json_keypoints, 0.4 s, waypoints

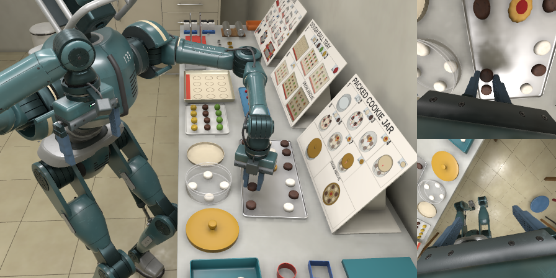R 324 -230 330, 0 0 -100, 0 -100 0, 110. L 511 143 42, -1 1 -100, 96 29 -1, 29. Base. Camera 886 -596 821, -47 65 -60, 80 60 1
{"right": {"points": [324.2, -230.6, 450.4, 324.2, -165.5, 330.5, 324.1, -295.5, 330.4]}, "left": {"points": [512.3, 141.8, 162.0, 534.4, 149.4, 41.8, 487.8, 135.6, 42.2]}, "base": [0.0, 0.0, 0.000]}

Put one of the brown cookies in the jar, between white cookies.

{"right": {"points": [324.1, -230.6, 450.4, 324.1, -165.5, 330.5, 324.0, -295.5, 330.4]}, "left": {"points": [455.8, 117.9, 206.6, 468.5, 120.4, 84.9, 421.1, 115.5, 89.3]}, "base": [-0.1, 0.0, 0.000]}
